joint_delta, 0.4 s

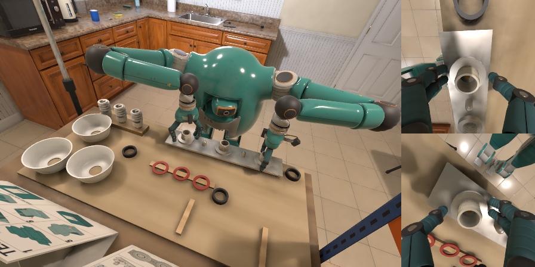R joints 116 62 -77 138 101 -82 -26, 316 -103 931, 0 0 -100, -60 80 0, 76, tips 0 -47 146, 12 46 147, -12 46 147. L joints 93 84 -57 141 -78 90 73, 327 217 932, -1 1 -100, 99 -12 -1, 75, tips 0 47 146, 12 -45 147, -12 -46 147. Torso joints 417. Base. Camera 878 64 1462, -74 -14 -65, -26 96 9

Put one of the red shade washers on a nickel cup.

R500501500500501500499501t500500500i500501500 L596422518413571572521492t500494500i500505500m500505500 B500500500
